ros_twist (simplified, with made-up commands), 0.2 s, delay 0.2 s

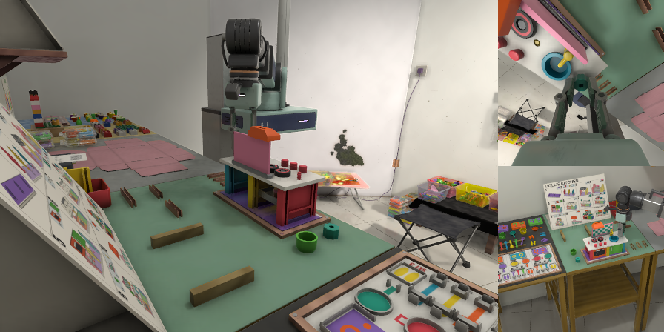R 494 -391 124, 0 0 -100, -70 -71 0, 24. Camera 1064 -766 269, -79 54 -28, 56 83 1

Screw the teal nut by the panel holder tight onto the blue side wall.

twist: {linear: {x: -0.002, y: -0.002, z: -0.001}, angular: {x: 0.00, y: -0.01, z: -1.93}}
gripper: {position: 0.018}
